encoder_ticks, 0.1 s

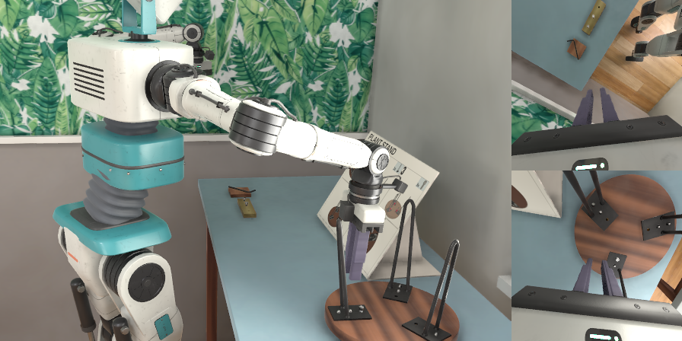R joints 98 103 -116 101 -93 75 26, 272 -558 93, -5 4 -100, -46 -89 -2, 22. L joints 100 62 -88 104 97 -99 145, 440 319 281, 0 0 -100, -98 -20 0, 18. Torso joints 396. Base. Camera -637 -1308 666, 61 74 -29, 77 -63 3
3163,3221,726,3202,989,2901,2348,22,3184,2755,1047,3234,3155,918,3693,18,396,0,0,2048

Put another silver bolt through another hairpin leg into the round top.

3149,3178,743,3275,982,2904,2497,22,3184,2755,1047,3234,3155,919,3693,18,396,0,0,2048
